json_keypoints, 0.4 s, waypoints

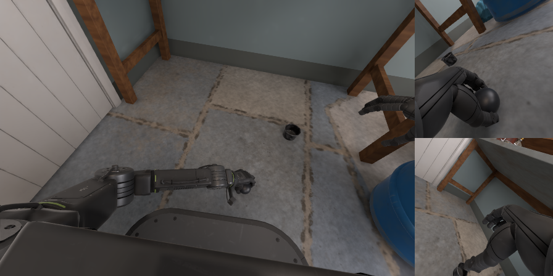R 420 -331 417, 31 26 -91, 70 59 41, 70, tips 13 -2 104, 18 80 105, 3 81 105, -10 81 102, -23 81 89. L 382 -108 25, -7 -21 -97, -60 79 -13, 44, tips 12 -11 105, 18 -66 105, 4 -68 105, -10 -64 102, -23 -63 91. Base. Head 8 55. Camera 124 9 725, 57 8 -82, 14 -99 0
{"right": {"points": [383.0, -362.8, 526.2, 388.8, -357.8, 398.2, 452.0, -304.8, 435.0], "thumb": [13.0, -2.3, 104.2], "index": [17.8, 80.2, 105.2], "middle": [3.2, 81.0, 105.3], "ring": [-10.2, 81.1, 102.2], "little": [-22.9, 80.7, 89.5]}, "left": {"points": [390.4, -82.0, 141.5, 362.5, -82.5, 20.5, 400.8, -132.7, 28.7], "thumb": [12.5, -10.8, 104.5], "index": [18.2, -66.3, 105.1], "middle": [3.7, -67.7, 105.4], "ring": [-10.4, -63.6, 102.1], "little": [-22.9, -63.4, 91.5]}, "base": [0.0, 0.0, 0.000], "head": [0.140, 0.960]}

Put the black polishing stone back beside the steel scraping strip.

{"right": {"points": [382.9, -362.6, 526.4, 388.8, -357.6, 398.5, 451.8, -304.7, 435.2], "thumb": [13.0, -2.5, 104.2], "index": [17.9, 80.7, 105.0], "middle": [3.2, 81.4, 105.3], "ring": [-10.2, 81.8, 102.3], "little": [-22.8, 81.1, 89.7]}, "left": {"points": [390.5, -81.8, 139.2, 367.2, -88.3, 19.1, 396.5, -126.7, 25.4], "thumb": [15.5, -38.8, 98.5], "index": [16.2, -51.3, 103.1], "middle": [4.0, -58.2, 103.2], "ring": [-9.9, -59.9, 101.5], "little": [-22.8, -63.3, 91.5]}, "base": [-0.1, 0.1, 0.000], "head": [0.139, 0.959]}
